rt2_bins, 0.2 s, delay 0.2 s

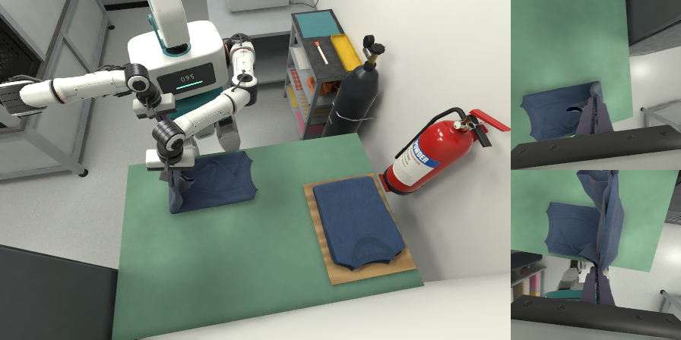R 261 -123 1077, 1 5 -100, -21 -98 -5, 4. L 473 -164 1077, -5 -26 -97, -20 -94 26, 7. Base. Camera 910 -22 1823, -44 16 -88, 37 93 -2

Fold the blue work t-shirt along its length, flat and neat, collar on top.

0 127 127 128 128 128 128 251 127 126 128 128 128 126 240 128 128 128
